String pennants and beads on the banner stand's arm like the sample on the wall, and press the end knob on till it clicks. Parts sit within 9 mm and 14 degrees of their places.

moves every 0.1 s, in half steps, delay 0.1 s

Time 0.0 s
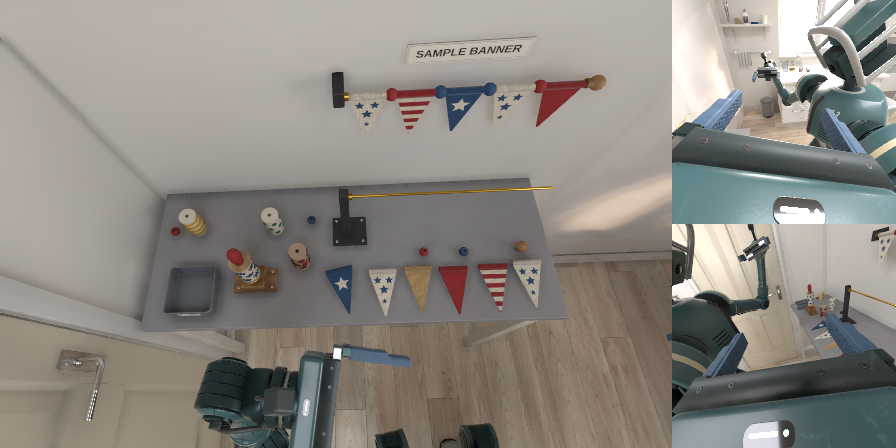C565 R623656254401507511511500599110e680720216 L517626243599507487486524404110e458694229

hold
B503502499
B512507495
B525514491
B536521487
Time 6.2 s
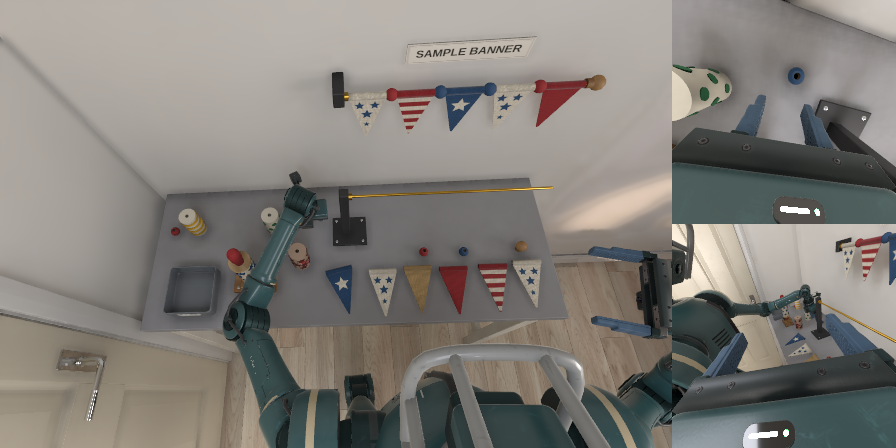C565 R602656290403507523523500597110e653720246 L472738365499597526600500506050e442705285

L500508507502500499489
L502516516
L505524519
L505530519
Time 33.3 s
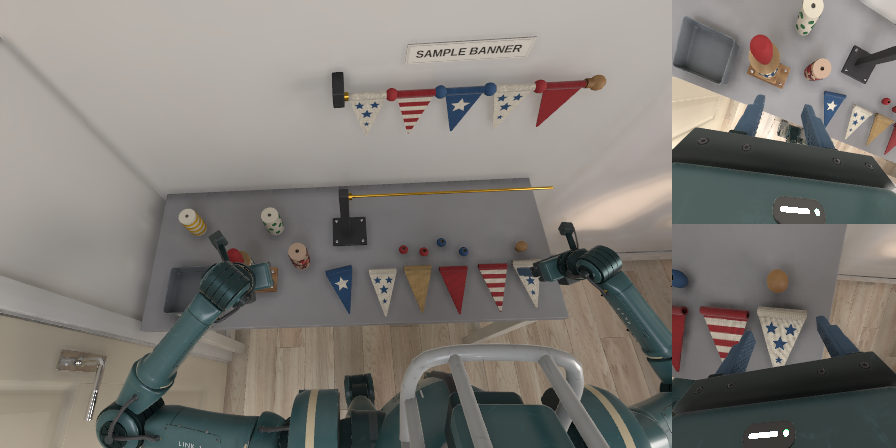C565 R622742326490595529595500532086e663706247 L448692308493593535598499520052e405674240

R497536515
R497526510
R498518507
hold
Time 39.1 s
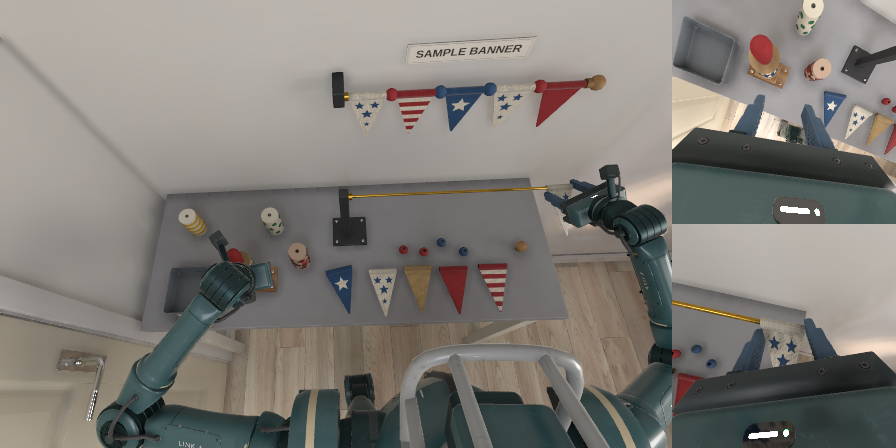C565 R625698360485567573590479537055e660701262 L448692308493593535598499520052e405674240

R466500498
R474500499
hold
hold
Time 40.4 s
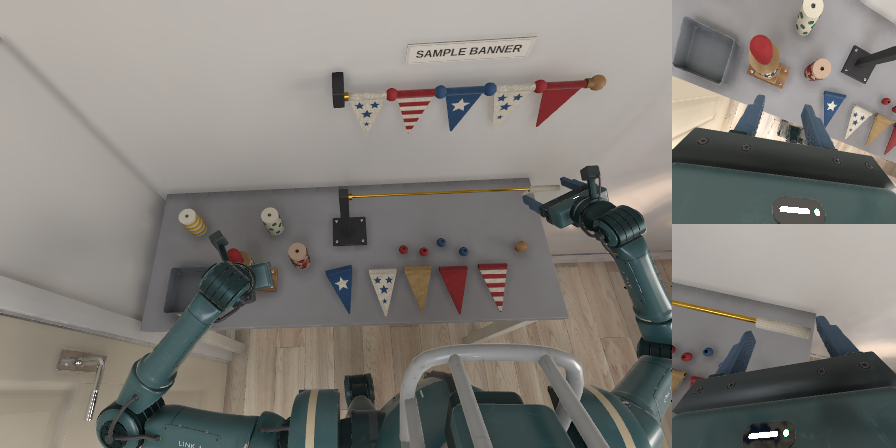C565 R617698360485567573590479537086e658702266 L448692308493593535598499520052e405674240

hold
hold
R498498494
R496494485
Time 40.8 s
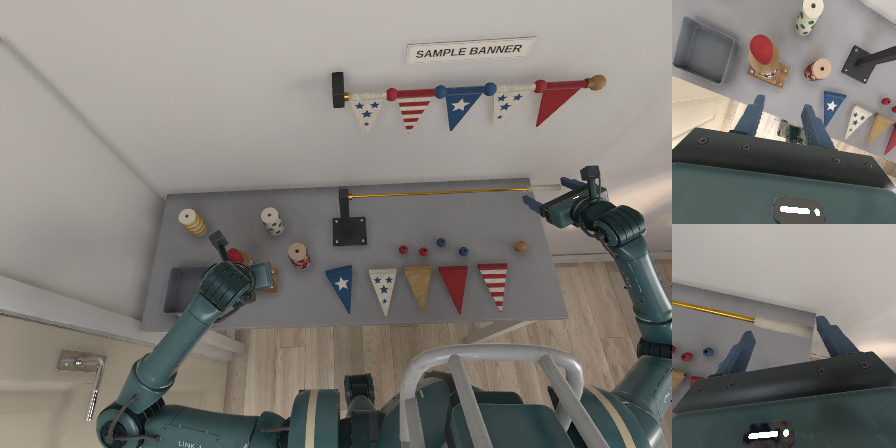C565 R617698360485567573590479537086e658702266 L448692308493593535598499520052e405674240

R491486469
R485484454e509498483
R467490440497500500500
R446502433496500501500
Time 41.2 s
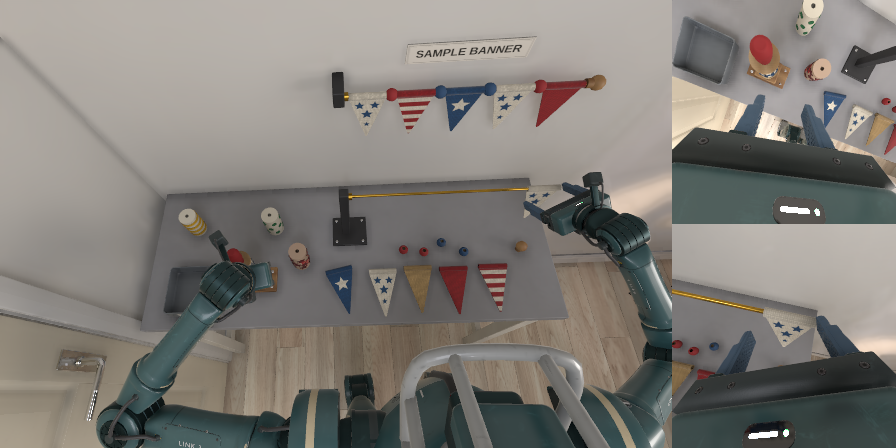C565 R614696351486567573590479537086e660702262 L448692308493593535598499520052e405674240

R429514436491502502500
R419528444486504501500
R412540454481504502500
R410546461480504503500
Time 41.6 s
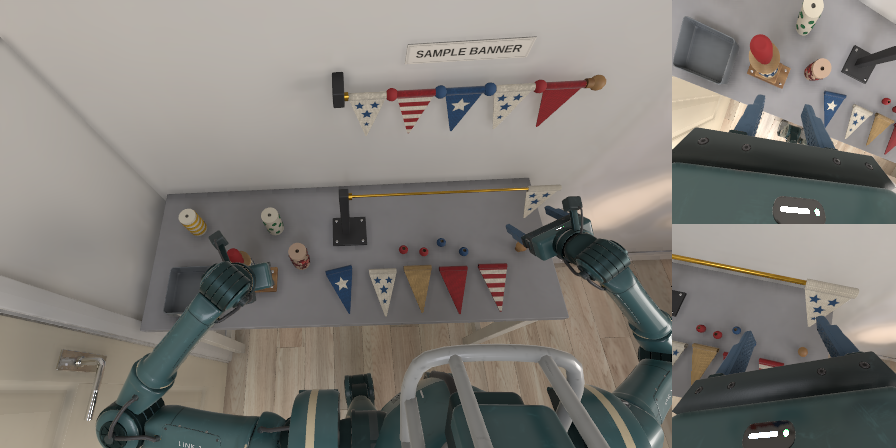C565 R601699339487571569591482537086e657703265 L448692308493593535598499520052e405674240

R408552469480504503500e454510555
R412556477480504503500e463492551
R414560483480504503500e461492550
R413564488480504503500e458490550
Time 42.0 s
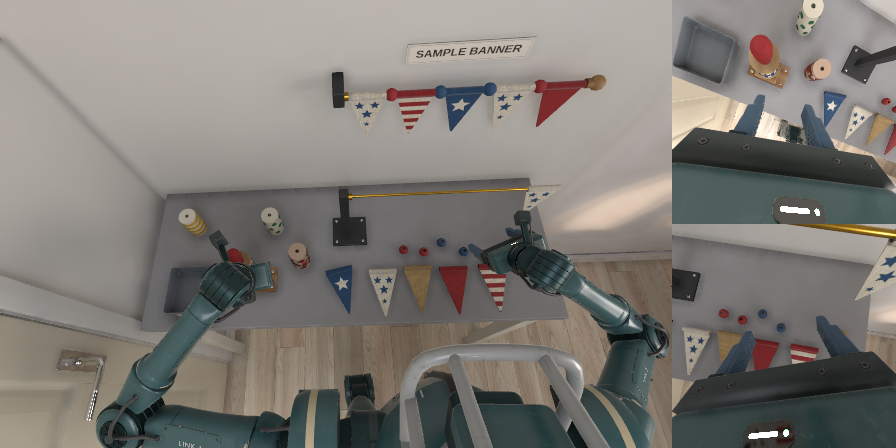C565 R581710332488581558593489536086e647706277 L448692308493593535598499520052e405674240

R418568495481504502500e453498544
R422572504482504503500e444516535
R431576515481504505500
R441574525480504503500
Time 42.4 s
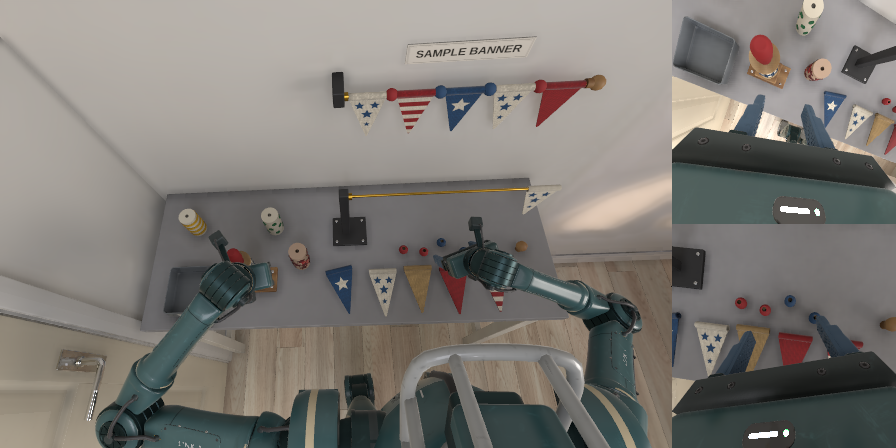C565 R563724330488588546594495534086e636706287 L448692308493593535598499520052e405674240

R458562527484504502500
R472548526490502503500
R488528517496502501500
hold
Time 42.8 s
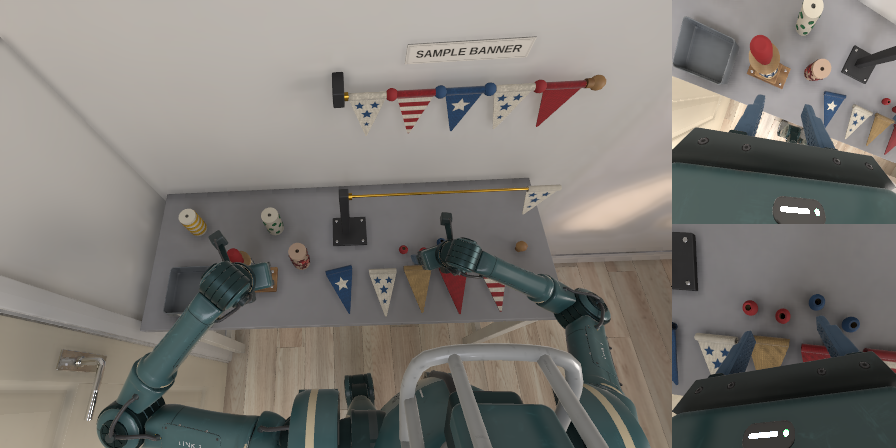C565 R553739336488593535595501531086e625711290 L448692308493593535598499520052e405675240

hold
hold
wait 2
R500500500500500500460
R500500500500500500460
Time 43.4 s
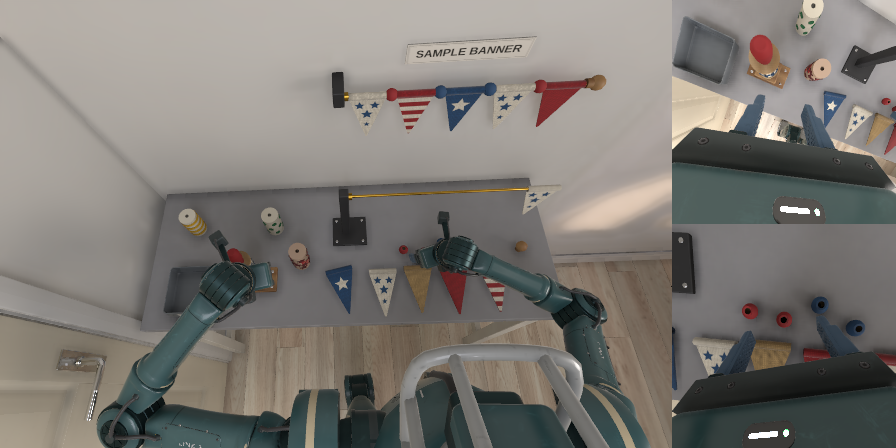C565 R553739337488593535595500531086e625711290 L448692308493593535598499520052e405675240

R500500500500500500460
R500500500500500500464
hold
hold
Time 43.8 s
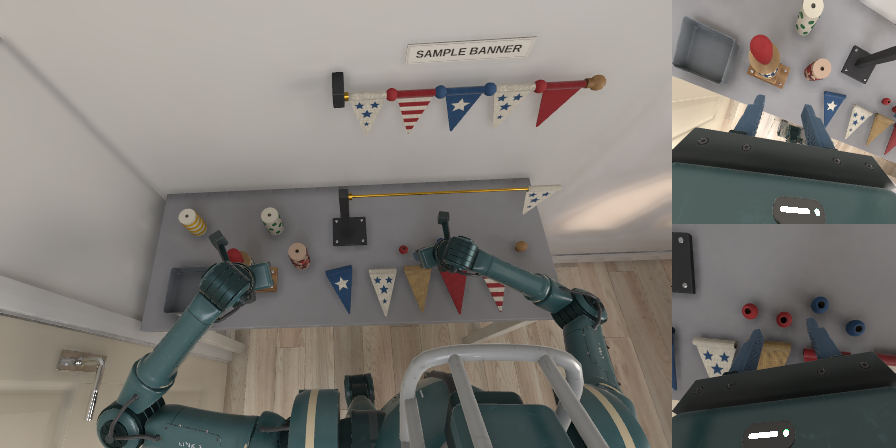C565 R553739337489593535595500530056e625711290 L448692308493593535598499520052e405675240

hold
hold
hold
R498502501
R498510504
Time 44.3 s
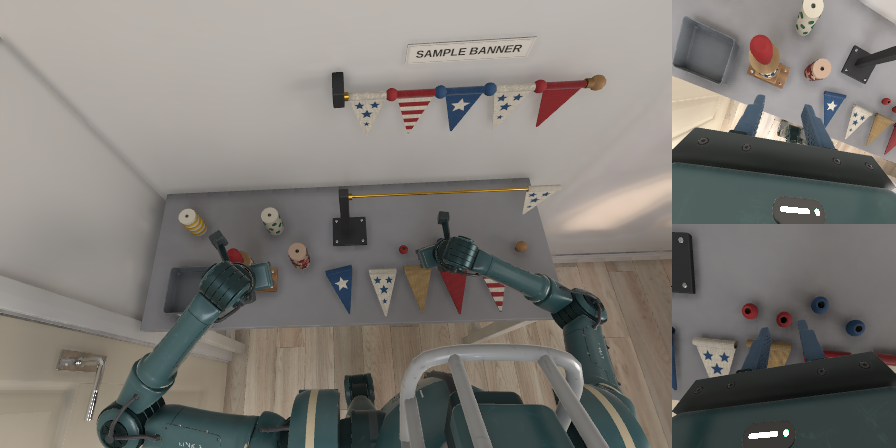C565 R553739337489593535595500530038e625711290 L448692308493593535598499520052e405675240

R499524508
R499532511
R497536512
R496532511
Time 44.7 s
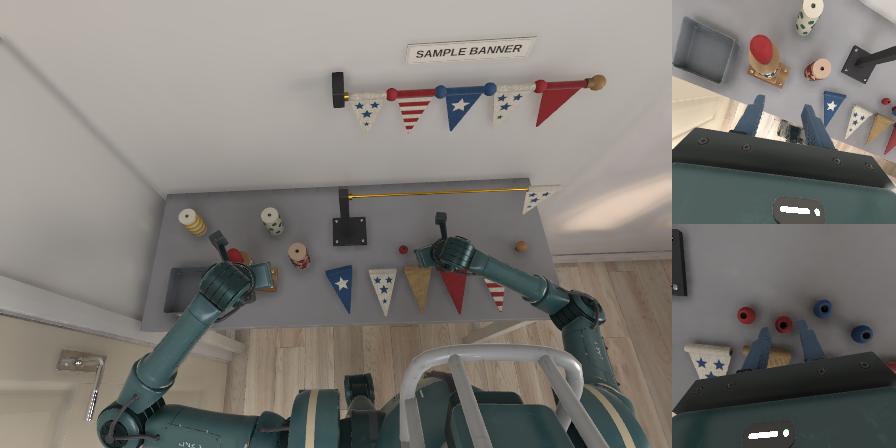C565 R552745339489593535595500530038e625713289 L448692308493593535598499520052e405675240

R496524508
R498512504
R500504503
hold
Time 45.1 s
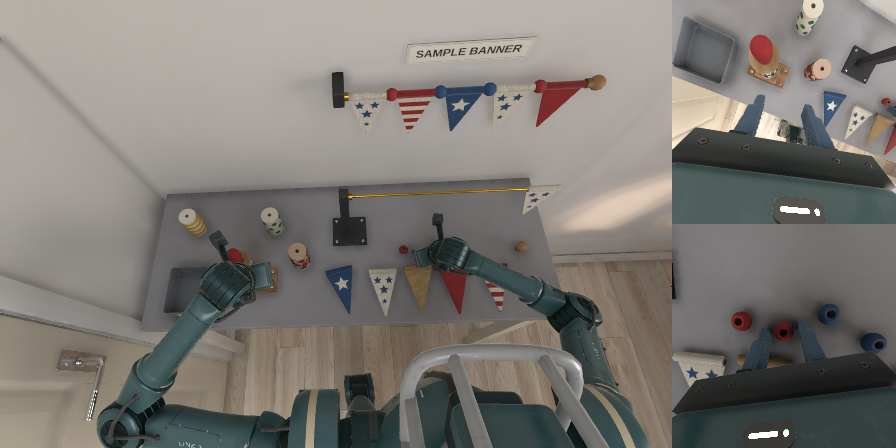C565 R551749340488593535595500531038e624714288 L448692308493593535598499520052e405675240

hold
R500502500500500500462
hold
hold
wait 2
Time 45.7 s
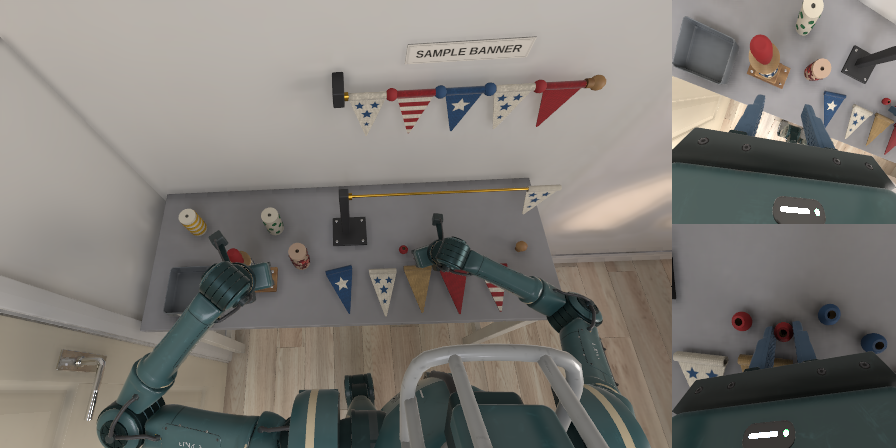C565 R551749340488593535595500531025e624714288 L448692308493593535598499520052e405675240

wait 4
R502500499
R503494498
R506482495500500503500
R510466490499500506500
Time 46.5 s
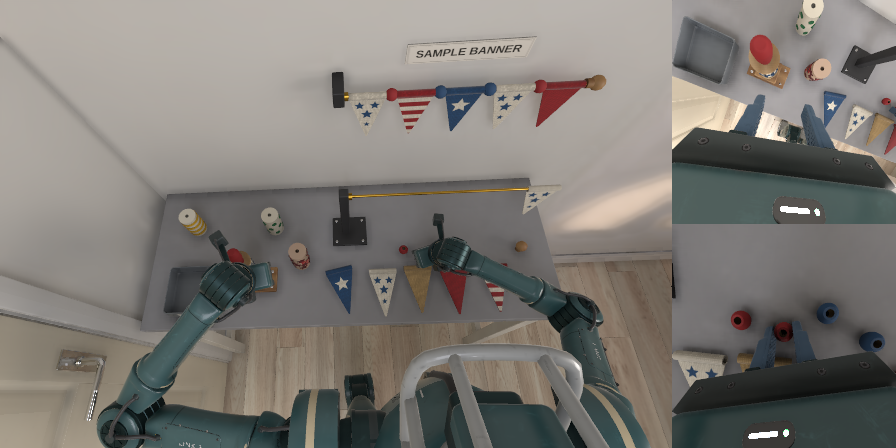C565 R552748340488593535595501530024e624714288 L448692308493593535598499520052e405675240

R521452484496504511500
R535442483493506518500
R546440485491508527500
R555444486490510533500
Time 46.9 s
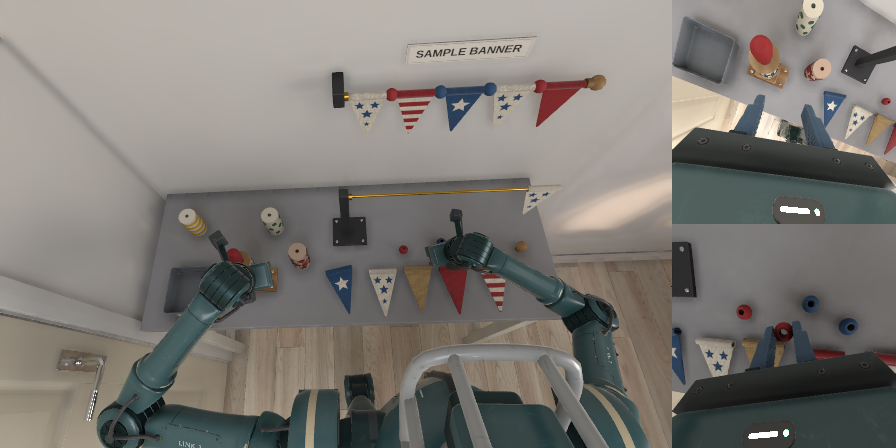C565 R558737337479592532595512527024e631712287 L448692308494593535598499520052e405675240

R561448488490510536500
R566450490490510536500
R568452493490510536500
R570456496491510534500
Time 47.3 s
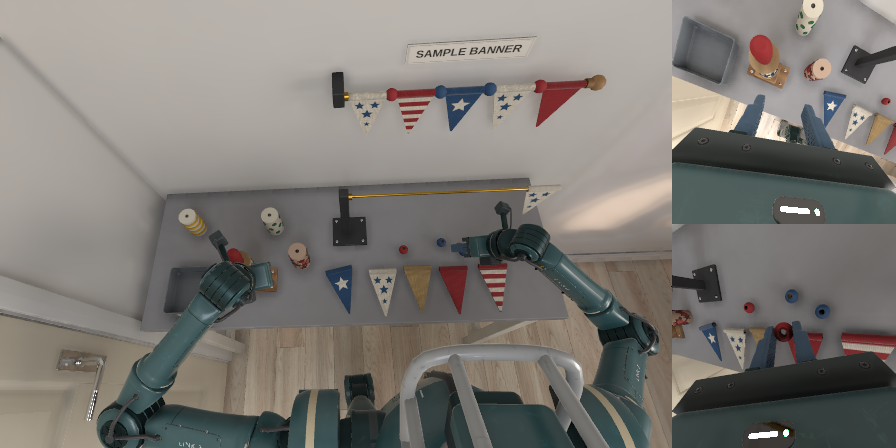C565 R572726334457586527590539518024e646709276 L448692308494593535598499520052e405675240

R572458498491510534500
R573460500490510536500e539488442
R574462501488510534500e531490448
R572464502488510534500e528490454
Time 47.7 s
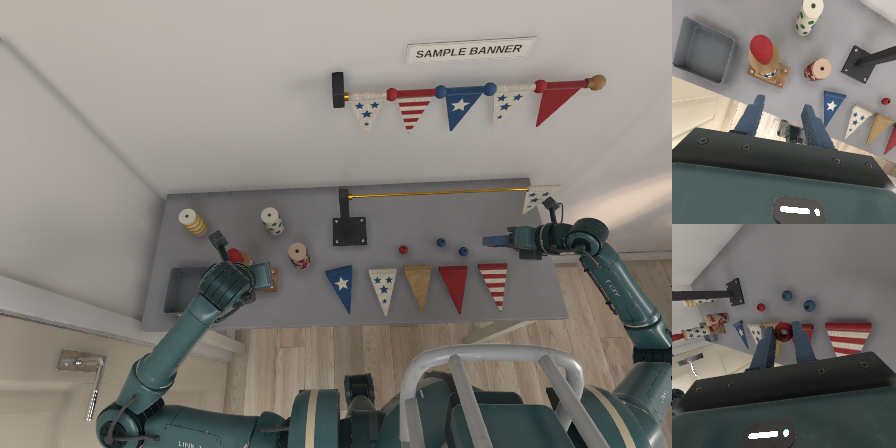C565 R588716334438574525578563507024e657706263 L448692308493593535598499520052e405674240

R573464507490510536500e521492461
R574464508490510536500e516494468
R574466508490510533500e509498476
R575466513490510533500
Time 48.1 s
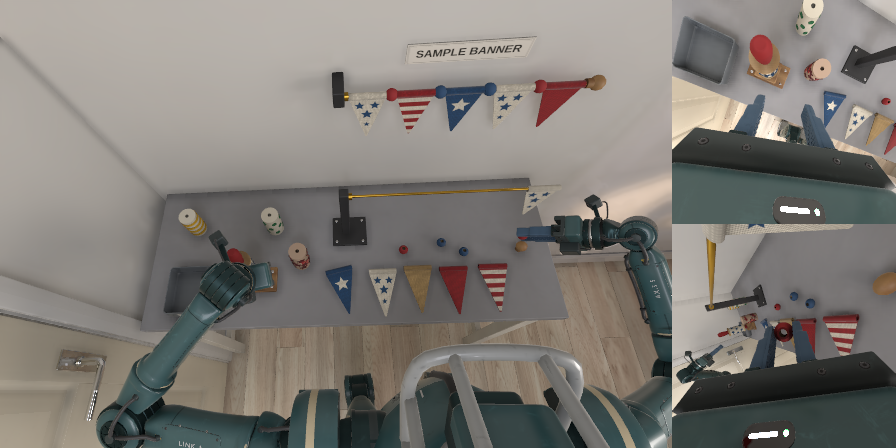C565 R604708336422557525558581496024e662704254 L448692308494593535598499520052e405674240

R573468517490510536500
R574470521490510536500
R572470528490512536500
R567470535490512536500
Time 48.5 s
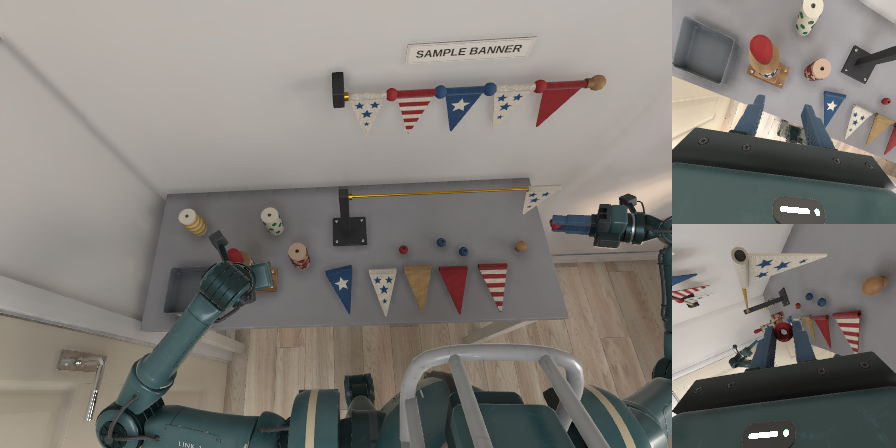C565 R621701340411537528534593485024e662704253 L448692308493593535598499520052e405674240

R557474545490510533500
R544478554490510533500
R529486554492508529500
R514492545493506520500
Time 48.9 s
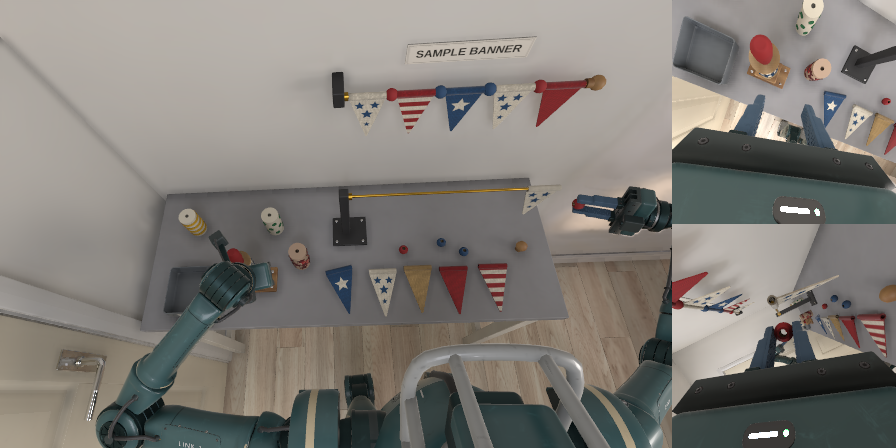C565 R632695350407516532508597476024e659704262 L448692308493593535598499520052e405674240

R505496526497506510500
hold
hold
hold
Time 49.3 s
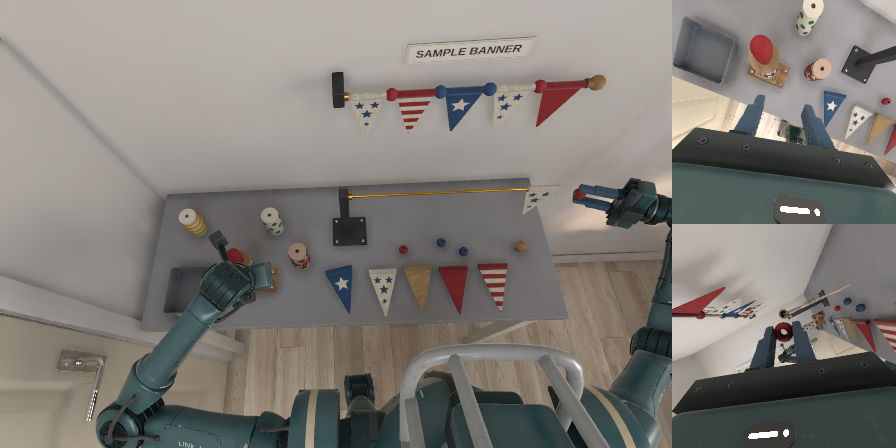C565 R633695355407510535501596474024e656703268 L448692308493593535598499520052e405674240

hold
hold
R502502499
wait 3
R492502516
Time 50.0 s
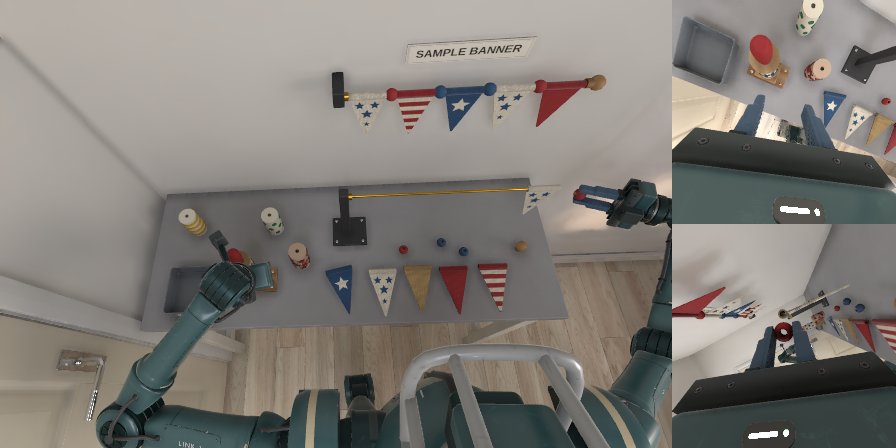C565 R633695355407510535501596474024e656703268 L448692308493593535598499520052e405674240

R483506528500498500500
R472506529
R466504521
R464502512
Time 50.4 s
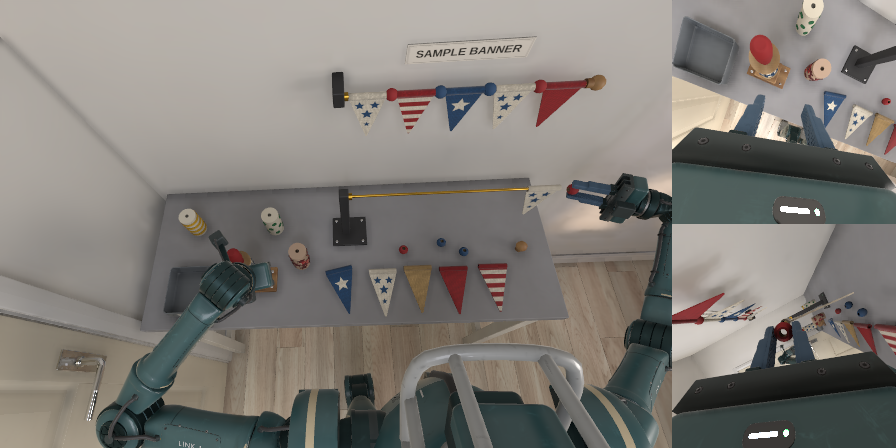C565 R630696359406510534501596474023e653703272 L448692308493593535598499520052e405674240

R462502504
R460502500
R460500500
R464498500
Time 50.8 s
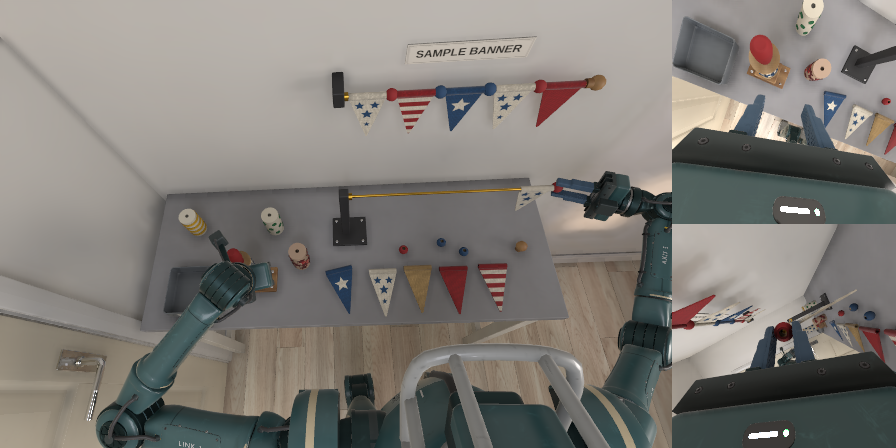C565 R621696361407510534501596474023e652706272 L448692308493593535598499520052e405674240

R472500499
R483500498
R494500499
hold
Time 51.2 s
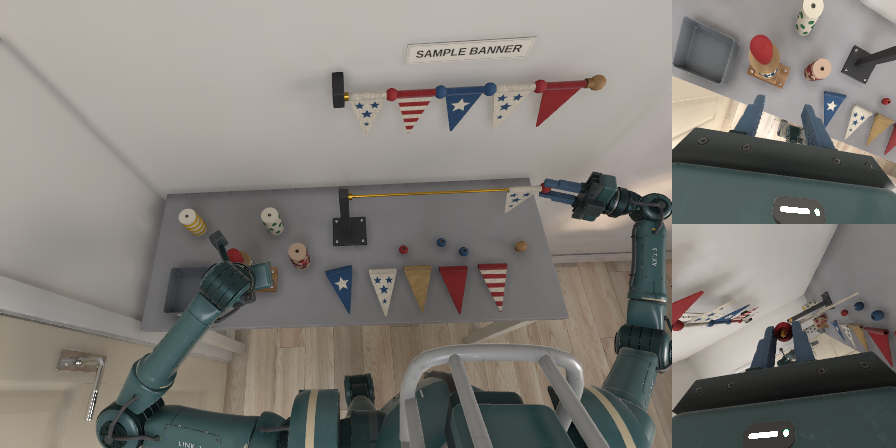C565 R615696360406510534501596474023e651708270 L448692308493593535598499520052e405674240

hold
R500500500500500500540
R500500500500500500540
R500500500500500500540
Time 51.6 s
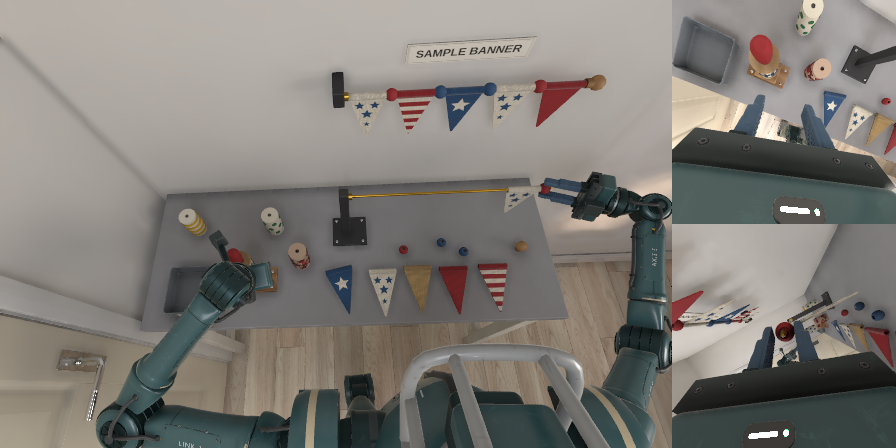C565 R615696361406510534501596474033e651708270 L448692308493593535598499520052e405674240

R500500500500500500540
R500500500500500500540
hold
hold
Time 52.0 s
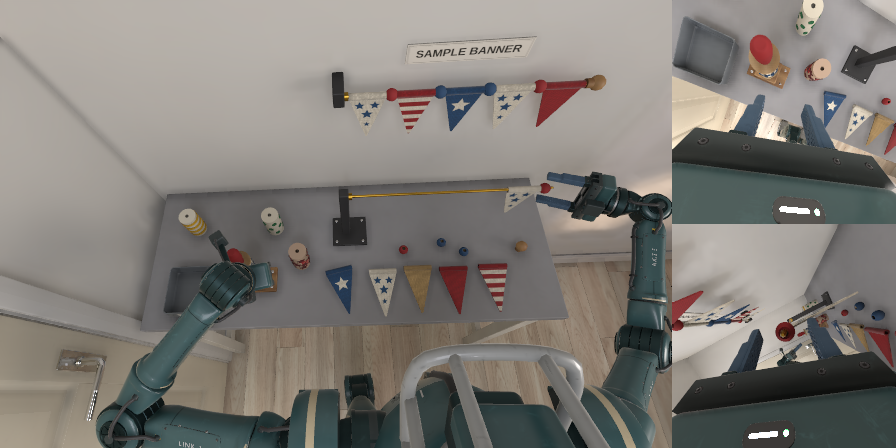C565 R615696361406510534501596474063e651708270 L448692308493593535598499520052e405674240

hold
hold
hold
hold
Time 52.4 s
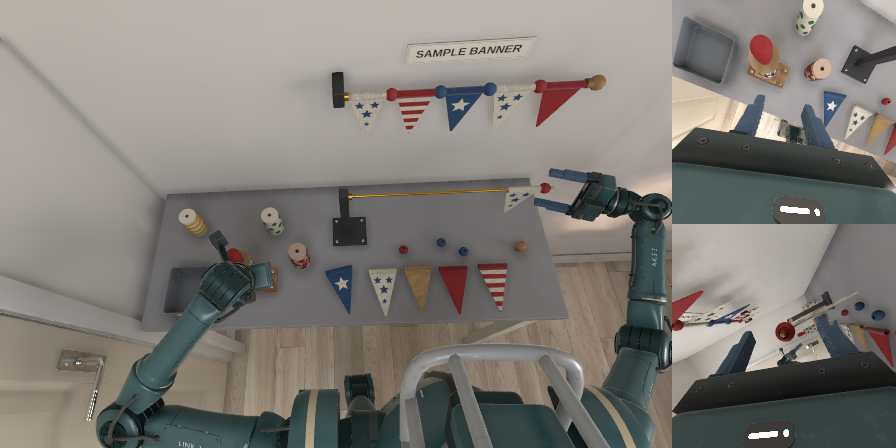C565 R615696361406510534501596474086e651708270 L448692308493593535598499520052e405674240

R502500496
R503500490500498497500
R509502478503496490500
R512504466505494481500e519494478
R512506453508492474500e523492470
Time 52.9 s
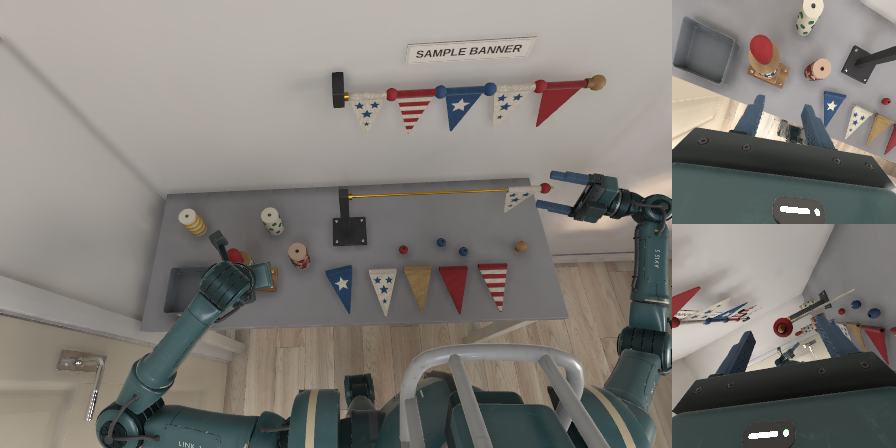C565 R616696358406513533504597474086e653707269 L448692308493593535598499520052e405674240

R510510447507490470500 Le500502500
R504516446507488467500
R500518447508488464500
R494520449508488464500
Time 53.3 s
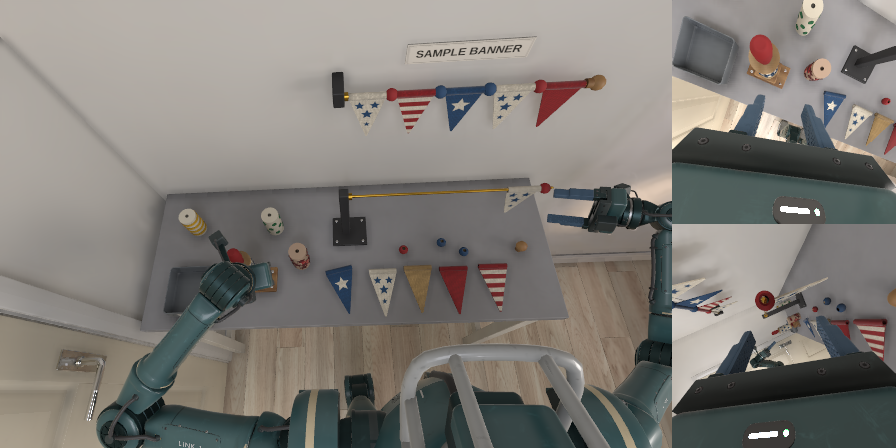C565 R618699347409532528527594481086e658705262 L448692308494593535598499520052e405674240

R489524450509486466500
R486528453509486466500
R483530458508488464500
R480534460508488464500
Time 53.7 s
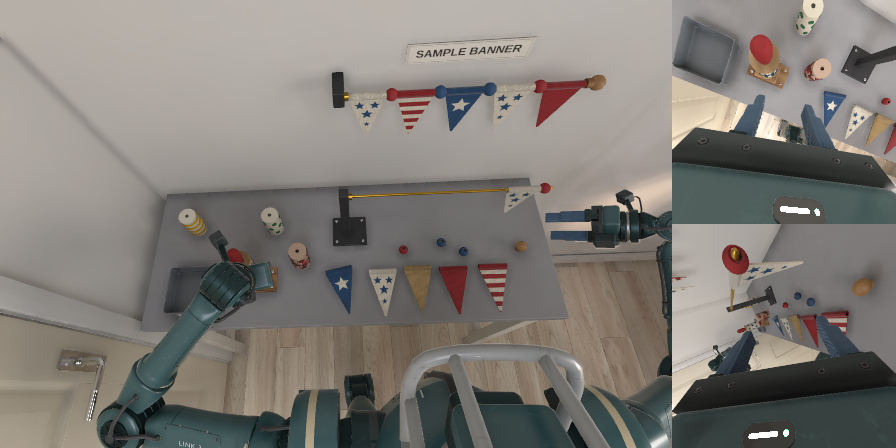C565 R616704336419553523553584492086e664700254 L448692308493593535598499520052e405675240

R478536461509488466500
R476536465509488466500
R474538469509488466500
R474542472509488466500
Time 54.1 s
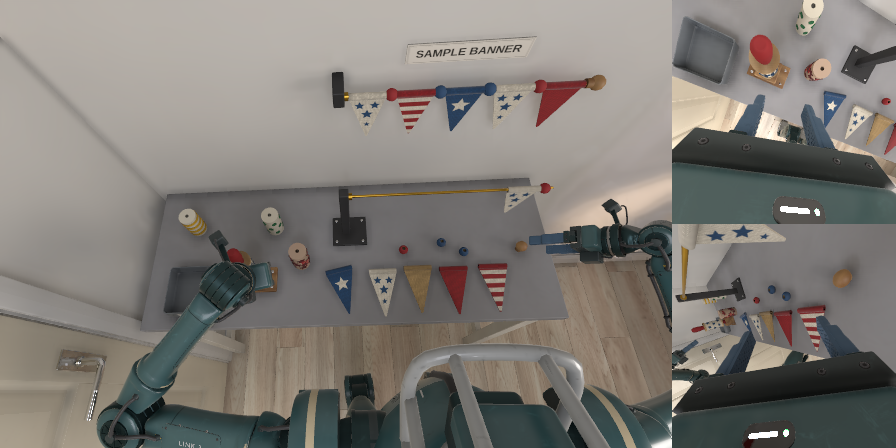C565 R612712328434572521574567503086e667696248 L448692308493593535598499520052e405675240

R473544475508488464500
R474544482508488464500
R473546488509488466500
R474550492509488466500
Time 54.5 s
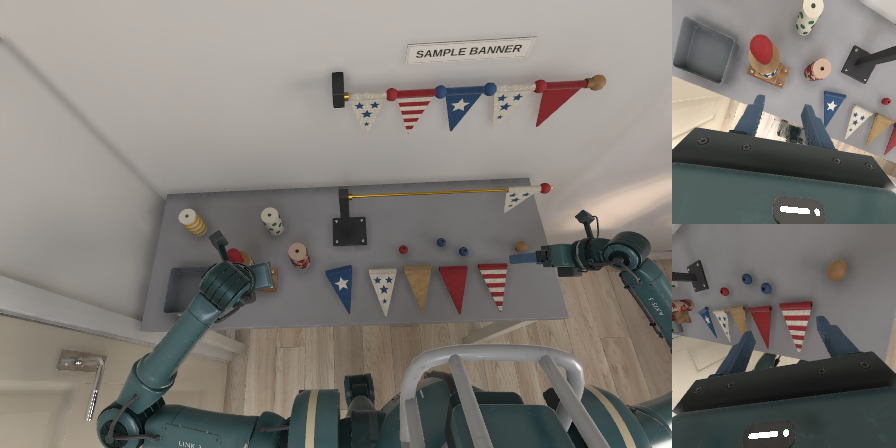C565 R605723322457588521590541516086e667696250 L448692308493593535598499520052e405675240

R478550497509488466500
R481550505509488466500
R484548509509488466500
R489540511508490471500
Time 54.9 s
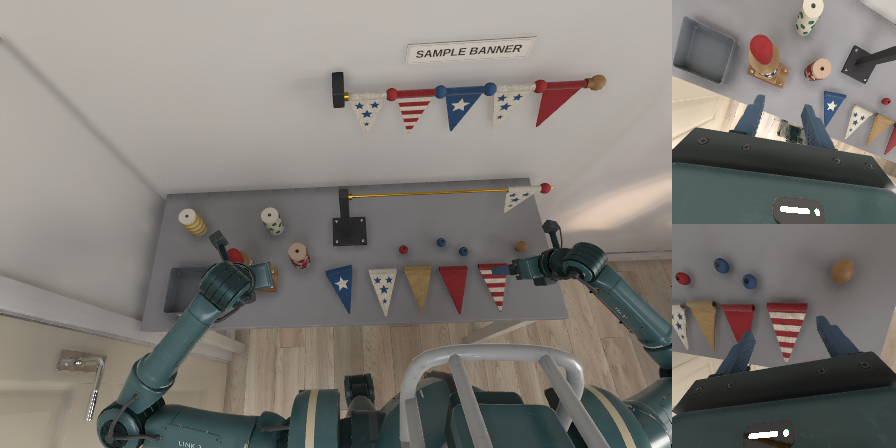C565 R600734322479594525595515526086e662703257 L448692308493593535598499520052e405675240

R493530510506494478500
R498518507503496488500
hold
hold
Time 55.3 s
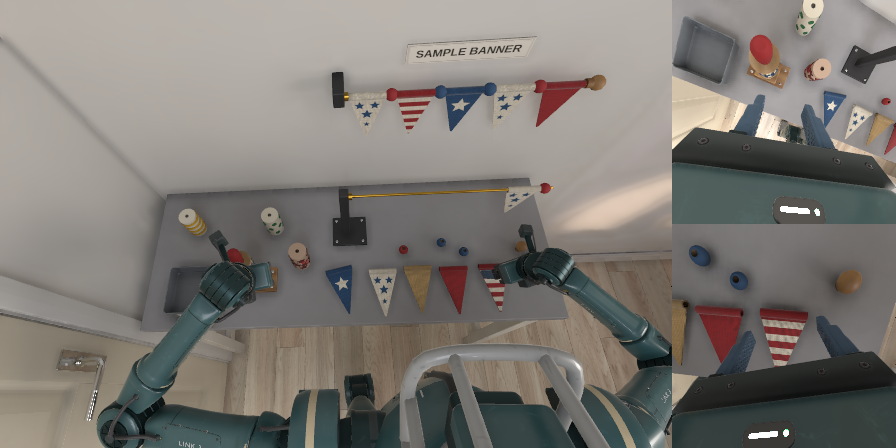C565 R599739324491596528595500531086e659705260 L448692308493593535598499520052e405675240

hold
R498516504
R497532510
R497540512
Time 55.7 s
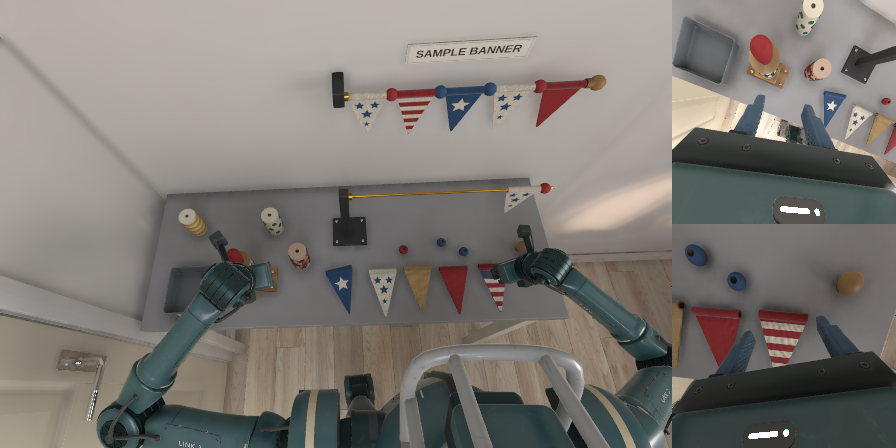C565 R599742325490596528595500531086e659706260 L448692308493593535598499520052e405674240

R496536511
R498528507
R499518506
R500508503500502500500
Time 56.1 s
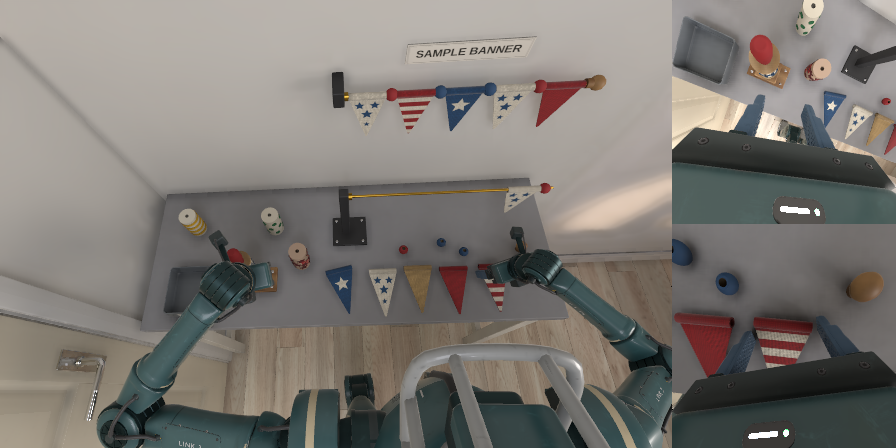C565 R598749327490596528595501531086e657709260 L448692308493593535598499520052e405674240

hold
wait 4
R498498501
hold
hold
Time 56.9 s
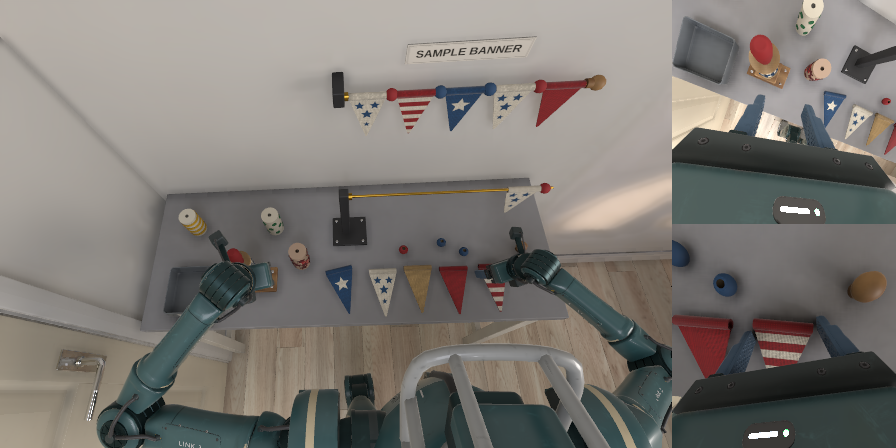C565 R598749327491596528595501530086e656709260 L448692308493593535598499520052e405674240

hold
R500500500500500500497
hold
hold
R500500500500500500497
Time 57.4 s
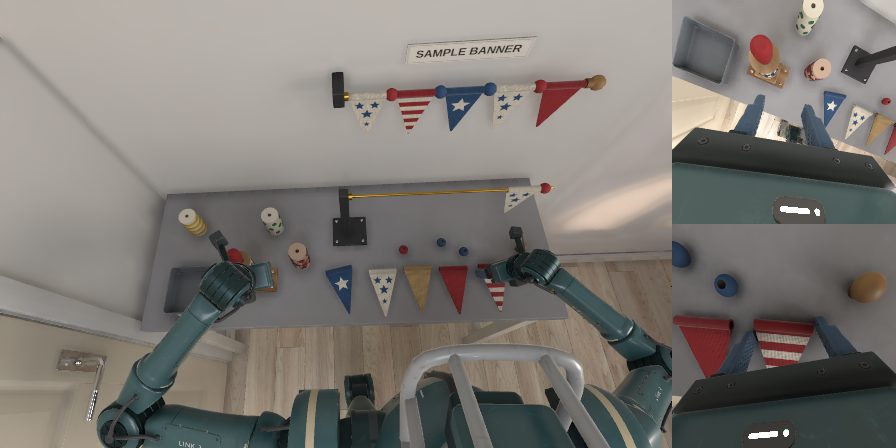C565 R598749327491596528595501530083e656709260 L448692308493593535598499520052e405674240

hold
R500500500500500500497
hold
R500500500500500500497
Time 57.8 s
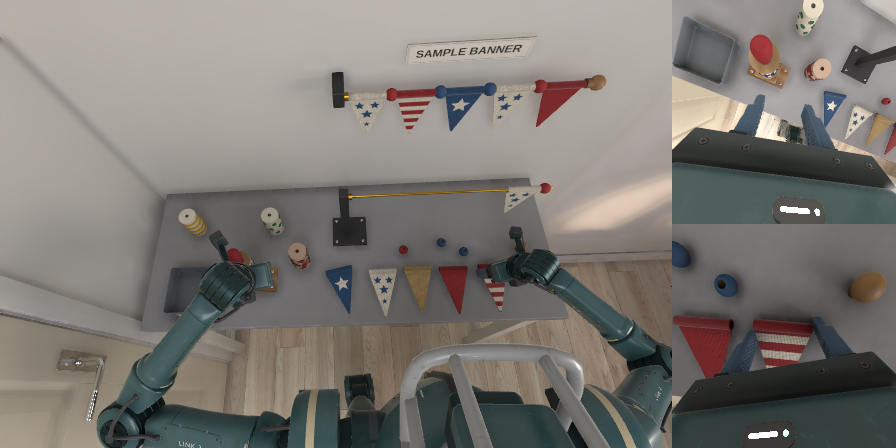C565 R598749327491596528595501530077e656709260 L448692308493593535598499520052e405674240

hold
hold
R500500500500500500497
hold
R500500500500500500497
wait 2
R500500500500500500497
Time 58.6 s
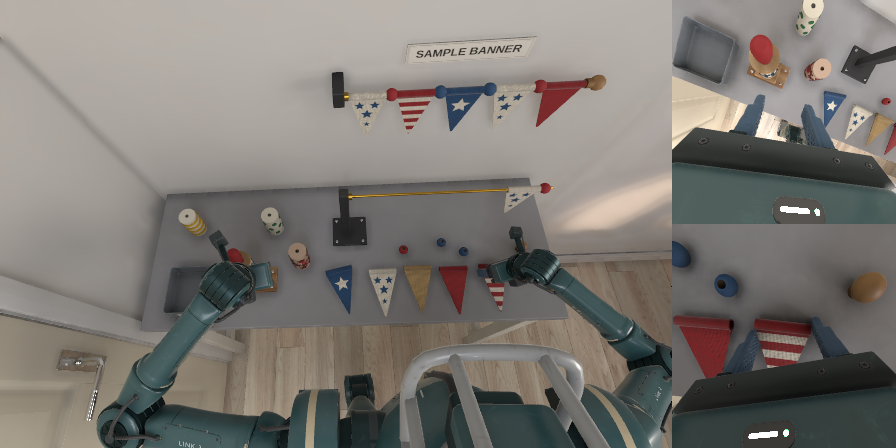C565 R598749327491596528595501530072e656709260 L448692308493593535598499520052e405674240

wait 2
R500496500500500500497
R502488499
R504470499
R510450500503500500497
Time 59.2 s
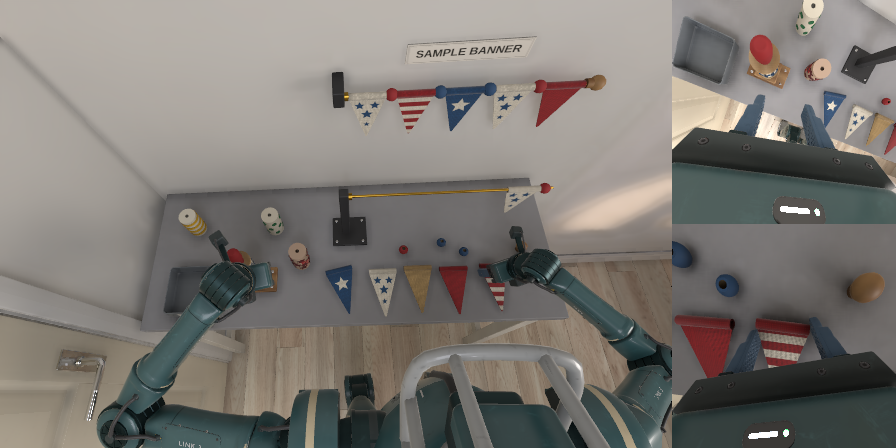C565 R598748327491596528595501530068e657709260 L448692308493593535598499520052e405674240

R520432500507498500500
R532416503514496499500
R543412507517496499497
R553414510520494500500
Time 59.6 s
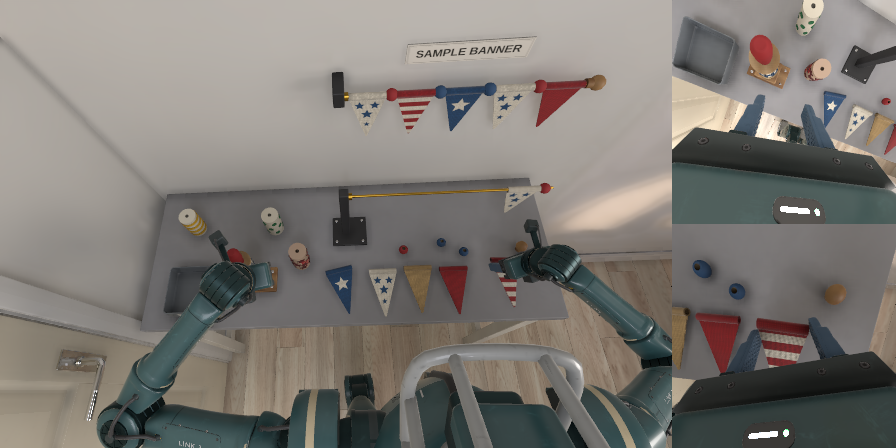C565 R602734327490594534595498532066e661702259 L448692308493593535598499520052e405674240

R562420515522494499500
R569424521522494499497
R570430529522494499500
R570436539522494499500
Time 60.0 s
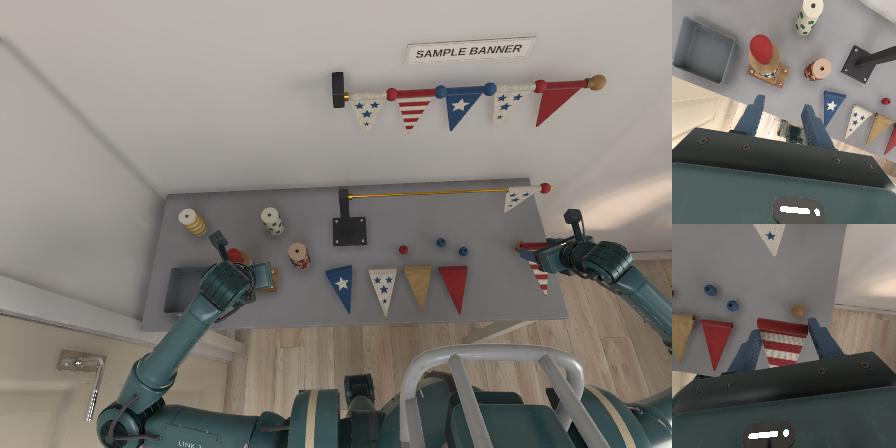C565 R616716331489587547593493535064e669689250 L448692308494593535598499520052e405674240

R566442550523496497497
R559448563523496497500
R546458576522494499500
R529470584522494499497
